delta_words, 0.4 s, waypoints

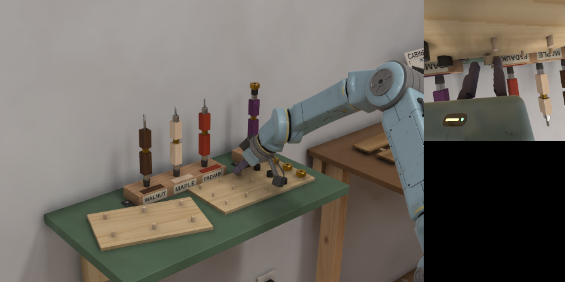R 75 686 1451, -56 76 34, -51 1 -86, 27. Base. Camera 1598, 0 39 92, 100 -1 0

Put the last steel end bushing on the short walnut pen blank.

R right 0 tipaway 0 close 19 B500500500
